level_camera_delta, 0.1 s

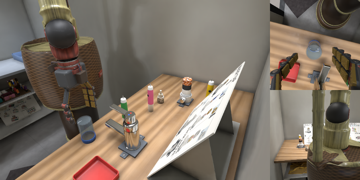R -219 346 488, 0 100 0, 36 0 93, 100. Base. Camera 477, -3 48 88, 100 6 0

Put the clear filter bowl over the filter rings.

R500521497500500500500 B500500500
